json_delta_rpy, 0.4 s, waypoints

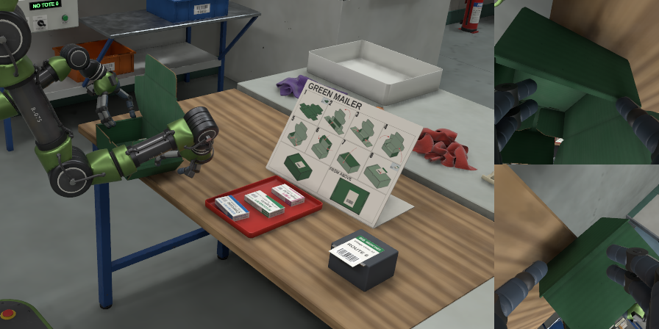R 528 -224 855, -18 75 -64, -77 30 56, 60, tips 0 -39 145, 12 38 147, -12 38 147. L 562 93 872, 13 -52 -85, 97 25 0, 80, tips 0 50 146, 12 -48 147, -12 -48 147. Base. Camera -458 -1594 1748, 61 65 -46, 75 -65 7

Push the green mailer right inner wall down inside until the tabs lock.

{"right": {"position": {"x": -5.2, "y": 20.8, "z": -0.7}, "rotation": {"roll": -1.0, "pitch": -0.1, "yaw": -3.1}, "thumb": {"thumb_x": 0.0, "thumb_y": 0.3, "thumb_z": 0.3}, "index": {"index_x": 0.0, "index_y": 0.3, "index_z": 0.4}, "middle": {"middle_x": 0.0, "middle_y": -0.6, "middle_z": 0.2}}, "left": {"position": {"x": -2.1, "y": -2.3, "z": -6.6}, "rotation": {"roll": -0.2, "pitch": 1.7, "yaw": -0.4}, "grip": 0.62, "thumb": {"thumb_x": 0.0, "thumb_y": -2.3, "thumb_z": 0.6}, "index": {"index_x": 0.0, "index_y": -0.4, "index_z": 0.0}, "middle": {"middle_x": 0.0, "middle_y": 0.5, "middle_z": 0.1}}, "base": {"forward": -0.1, "left": 0.1, "turn_left": 0.0}}
